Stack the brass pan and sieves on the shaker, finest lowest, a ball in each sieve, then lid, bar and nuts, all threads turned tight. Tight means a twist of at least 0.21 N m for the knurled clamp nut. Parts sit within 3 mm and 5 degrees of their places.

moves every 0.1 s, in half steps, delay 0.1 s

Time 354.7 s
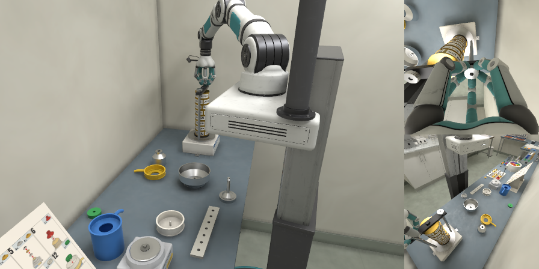C524 R503594640500600500600500507023t500480646i519494646m511516646r489516646l481496647e524500544

R500496496500604500500
R500496496500604500500
R500496496500604500500
R500496496500604500500l521503489
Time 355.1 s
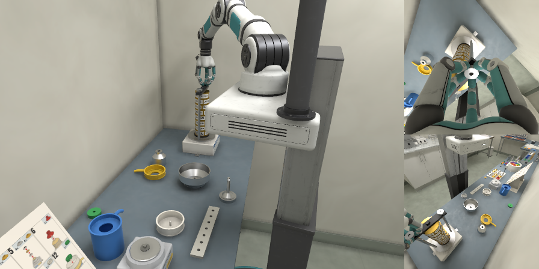C524 R503594639500600500576500435023t500480646i519494646m511516646r489516646l481496647e524501544

R500496496500576500500
R500496496500536500500
hold
hold
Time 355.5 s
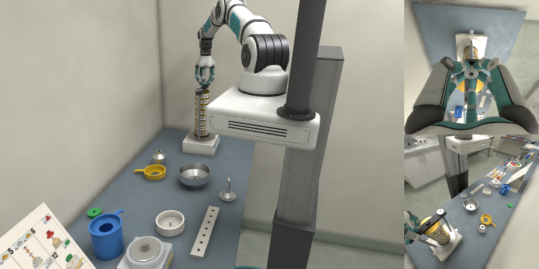C524 R503594639500600500541500409023t500480646i519494646m511516646r489516646l480496647e523501544

Ri483507490m490484489r508486491l520503489
R500496496501496502500t500507496i492503496m495492495r504493496l510502495
R500494496501492502500t500499500i499500500m499500500r500499500l501500500
R500494496500490500500i501500500m500501500r500501500l499500500
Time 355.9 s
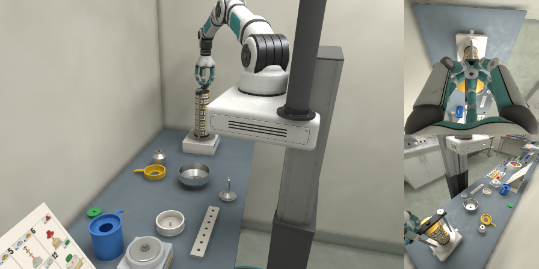C524 R503594639500600500542500409025t500479646i520493646m511516646r489516646l480495647e524500544

R500496496500484500500m500501500r500501500
R501496497500452500500t500500499i500500499m501500499r500501499l499500499
R501496497500418500500t500499499i500499499m501500499r499501499
R501498497500400500500t500498499i502498499m502501499r498502499l497499499
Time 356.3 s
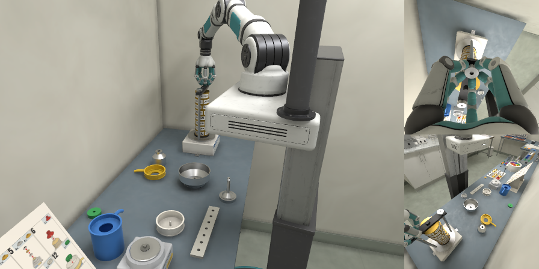C524 R503594639500600500564500423028t500477646i522494646m512518647r488518646l479495647e524500544

R501498497500396500500r498502500l498499500
R502498496501398502500m501501500
R502498496501398502500i500500501r500501500
R502496496500398500500
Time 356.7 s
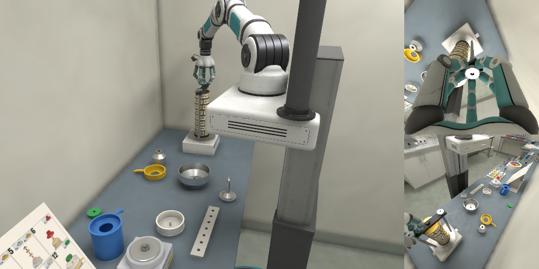C524 R503594639500600500599500488032t500475646i523492646m513520646r487519645l477494647e523500544

R501496497500398500500m501501500l499499500
R501498497500396500500t500500501r500500501l498499500
R502498496500396500500i501500500r499500501l499499500
R502498496500398500500
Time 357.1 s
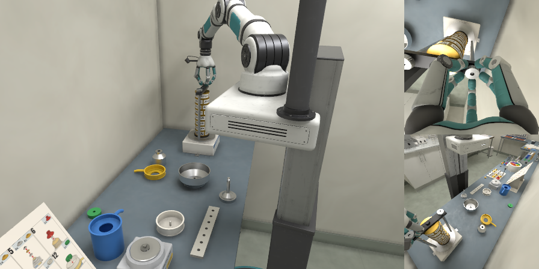C524 R503594639500600500579500561033t500475646i523492647m514520646r487520646l476494647e524501544

R501496497500398500500r499500500l500499500
R501498497500398500500r499501500
R501498497500398500500t500499500
R502498496500398500500
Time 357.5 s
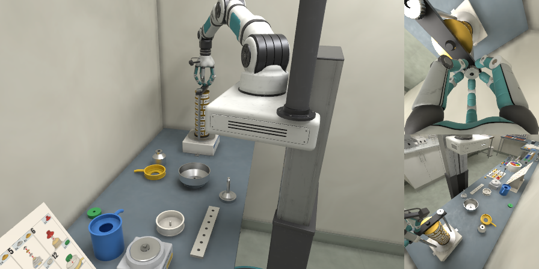C524 R503594639500600500516500599034t500475647i524492647m514521646r486520646l476493647e523501544

R501496497500398500500
R501496497500396500500
R501498497500396500500
R502498496500398500500
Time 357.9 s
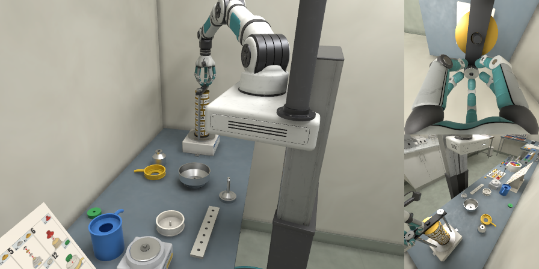C524 R503594639500600500442501582035t500474647i524492647m514521646r485521646l476493647e523501544

R502496496500398500500
R502496496500398500500
R501498497500398500500
R501498497500398500500
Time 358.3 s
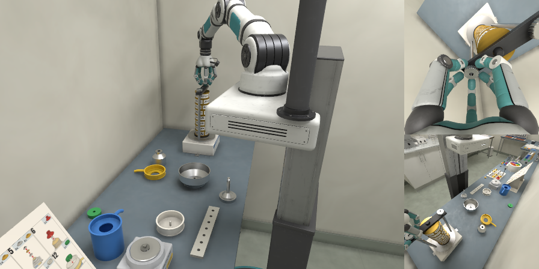C524 R503594639501600500402501520035t500474647i524492647m514521646r485521646l476493647e523501544

R500498496500398500500
R500496496501396502500
R501496497501396502500
R503496498500398500500
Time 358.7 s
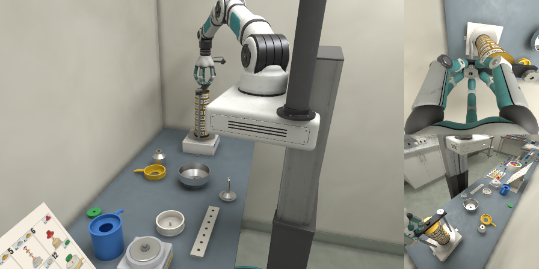C524 R503594639500600500422500438035t500474647i524492647m514521646r485521646l476493647e524500544

R502498496500398500500
R501498497500398500500
R501498497500404500500
R501498497500440500500
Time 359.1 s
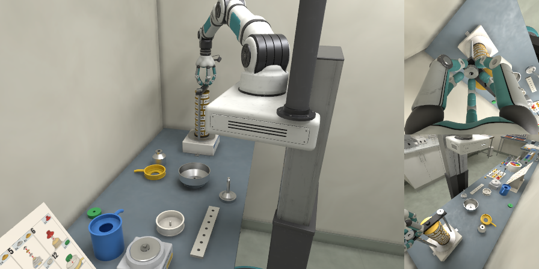C524 R503594639500600500484500401035t500474647i524492647m514521646r485521646l476493647e523501544

R502498496500478500500
hold
hold
R501496497503504501500t500502500i498501500m500499501r500499501l502500500
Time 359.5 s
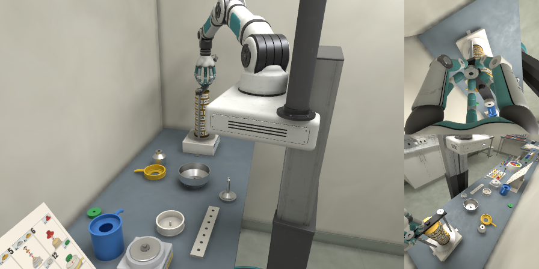C524 R503594639500600500494500400035t500474647i524492647m514521646r485521646l476493647e523501544

R501496497501508502500t500505500i495502500m498497501r502496501l505501500
R501496494500514500500t500505500m498496500r502496500
R502498496500522500500t500505500i495502500m497495500r504495500l505502500
R501498497500552500500t500500499i499500500m497495500r504495500l501500500
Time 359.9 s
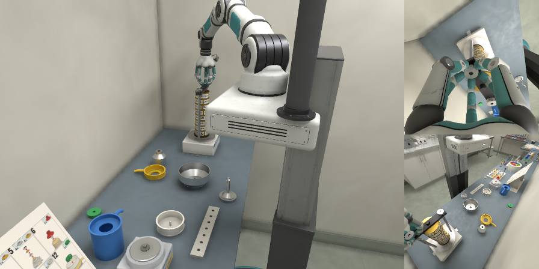C524 R503594639500600500484500401027t500478647i521493647m513517647r487517647l479494647e524500544

R502498496500586500500m497496500
R501498494500602500500t500506497i492503496m496495496r504494496l508501496
R501498497500604500500t500512495i485506492m492490492r507489492l516504492
R502498499500604500500t500517492i479507488m489486488r511483487l523506487
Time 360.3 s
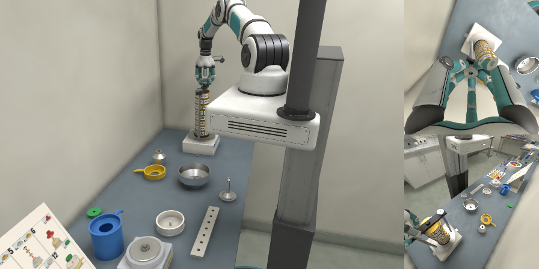C524 R503594639500600500424500435024t500478646i519494647m512515646r489516647l479494647e524500544

R502498496500604500500l521506488
R502496496500604500500i481505489
R502496496500604500500t500514493m489486490r510482488
R502496496500604500500i481504489r509482488
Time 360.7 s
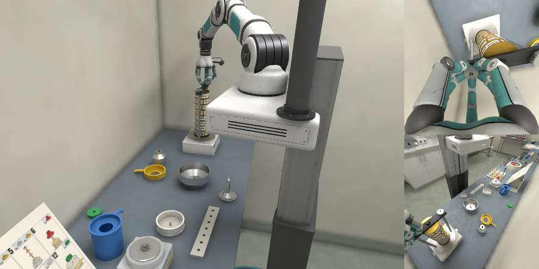C524 R503594639500600500400500506023t500480646i519495646m511515646r489516647l480494647e524500544

R502496496500604500500
R502496496500604500500
R502496496500604500500
R504496495500604500500
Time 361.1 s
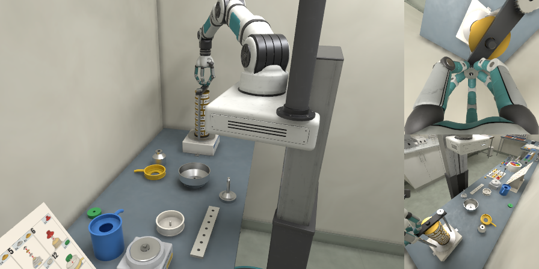C524 R503594639500600500426500567023t500480646i519495646m511515646r489516646l480494647e523501544

R503496493500604500500
R503496493500604500500
R503496493500606500500
R503496493501606502500i481503489r509480487
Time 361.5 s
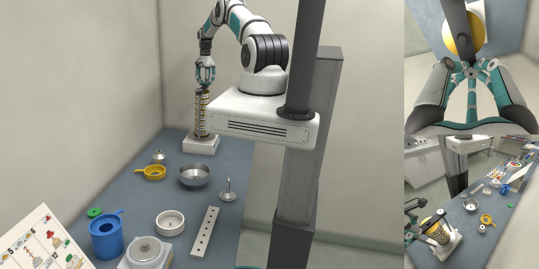C524 R503594640500600500494500600023t500480646i519495646m511516646r489517646l480495646e523501544

R503496493501604502500
R503496493500604500500
R501496494500604500500
R501496494500604500500
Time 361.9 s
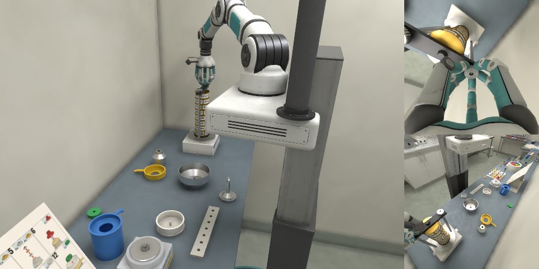C524 R503594640500600500566500575023t500480646i519495646m511515646r489516646l480495646e524500544

R501496494500604500500
R501496494500604500500i480503489r508481488
R500496493500604500500
R500496493500604500500
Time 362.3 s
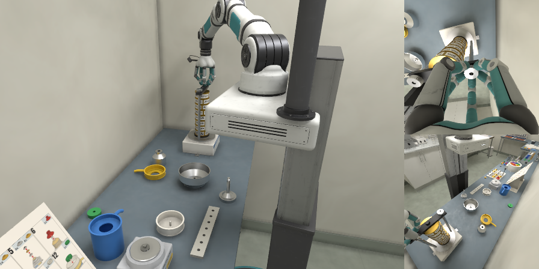C524 R503594640500600500600500507023t500480646i519494646m511515646r489516646l480494646e524500544

R501496494500604500500
R500496496500604500500
R500496496500604500500
R500496496500604500500
